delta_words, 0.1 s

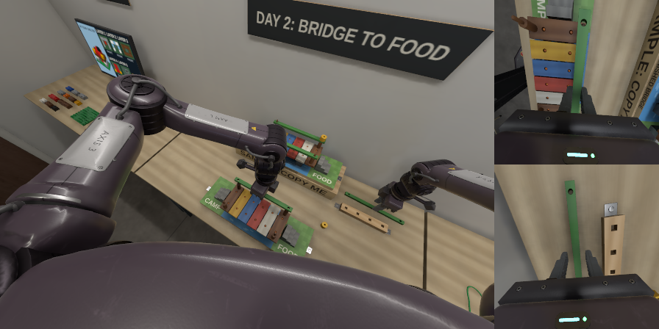R 573 706 255, 0 100 0, -57 0 -82, 33. L 57 586 259, -1 100 1, 53 0 85, 15. Base. Head 8 56. Camera 745, 0 83 56, 100 0 0

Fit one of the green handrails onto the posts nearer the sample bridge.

R right 0 L down 5 close 15 B500500500
